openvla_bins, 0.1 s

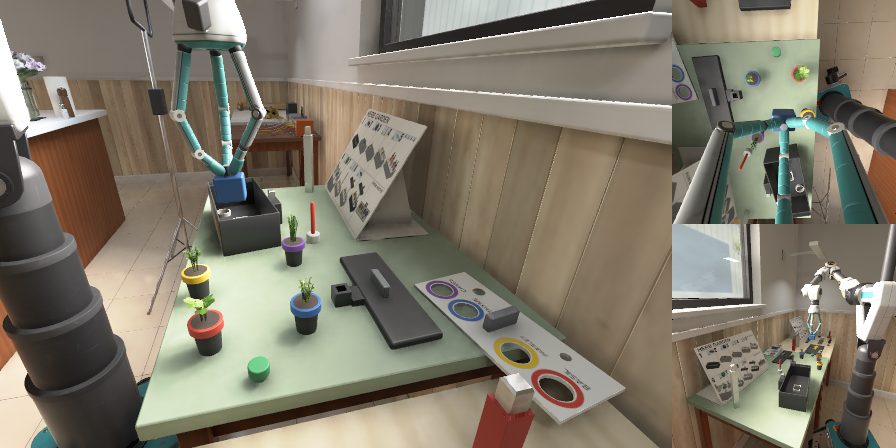R -151 -80 456, -1 91 41, -95 -14 28, 6, tips 0 -9 198, 8 5 200, -8 5 199. Base. Camera 362, 1 -91 -41

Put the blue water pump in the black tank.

128 128 127 128 128 128 32 128 128 128 128 128 128 128 128 128 128 128 128
